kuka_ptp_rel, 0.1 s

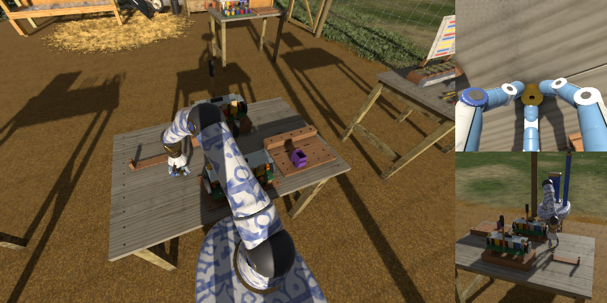R joints -7 56 15 85 -19 41 -7, 568 159 16, 0 0 -100, 79 61 0, 20, tips 0 -17 146, 17 10 145, -15 9 146. Torso joints 585. Base. Camera 12 123 785, 60 -23 -77, -36 -93 0

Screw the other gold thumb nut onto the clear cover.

PTP_REL {A1 0.93, A2 -1.00, A3 0.99, A4 0.46, A5 -0.66, A6 0.80, A7 -2.76}
GRIP(5.6)
